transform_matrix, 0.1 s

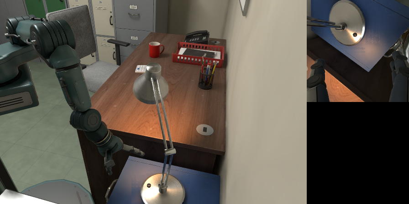R 354 -286 167, 42 -12 -90, -86 26 -44, 106, tips 0 -64 122, 10 63 123, -10 63 123. Camera 168 -785 777, 42 71 -56, 87 -50 2
matrix: -0.285 -0.860 0.423 0.354 -0.959 0.256 -0.124 -0.286 -0.001 -0.441 -0.898 0.167; gripper: 0.106; thumb: 0.000 -0.064 0.122; index: 0.010 0.063 0.123; middle: -0.010 0.063 0.123

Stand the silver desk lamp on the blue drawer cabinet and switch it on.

done
